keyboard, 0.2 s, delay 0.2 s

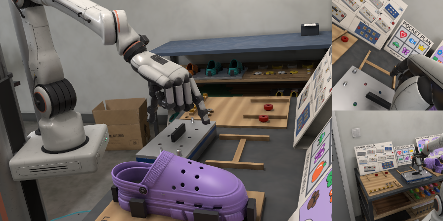R -7 325 909, 4 100 -1, 88 -4 -47, 100, tips 21 -16 175, 21 148 176, 9 62 106, -14 57 94, -30 55 84. Base. Camera 1224, -4 31 95, 99 11 0

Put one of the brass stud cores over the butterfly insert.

> d1 w5 x18 thumb 0 13 2 index 0 -16 2
